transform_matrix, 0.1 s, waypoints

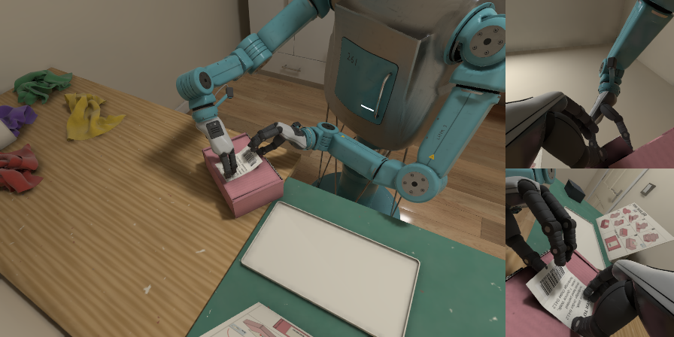R 571 -16 88, 1 0 -100, 9 100 0, 36, tips 15 21 124, 21 72 125, 4 72 125. L 485 -8 113, 94 -15 -30, -31 -11 -94, 24, tips 15 -22 125, 21 -60 125, 4 -61 126. Base. Camera 736 494 664, -28 -60 -75, -87 49 -6
right matrix: -0.996 0.086 0.007 0.571 0.086 0.996 -0.003 -0.016 -0.008 -0.002 -1.000 0.088; gripper: 0.036; thumb: 0.015 0.021 0.124; index: 0.021 0.072 0.125; middle: 0.004 0.072 0.125
left matrix: -0.112 -0.314 0.943 0.485 -0.981 -0.114 -0.155 -0.008 0.156 -0.943 -0.295 0.113; gripper: 0.024; thumb: 0.015 -0.022 0.125; index: 0.021 -0.060 0.125; middle: 0.004 -0.061 0.126
base: 0.000 0.000 0.000

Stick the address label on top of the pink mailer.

right matrix: -0.996 0.087 0.001 0.571 0.087 0.996 0.001 -0.016 -0.001 0.001 -1.000 0.079; gripper: 0.021; thumb: 0.015 0.030 0.123; middle: 0.003 0.073 0.126
left matrix: -0.108 -0.339 0.935 0.484 -0.983 -0.106 -0.152 -0.008 0.151 -0.935 -0.321 0.113; thumb: 0.015 -0.023 0.125; index: 0.021 -0.061 0.125; middle: 0.005 -0.061 0.126
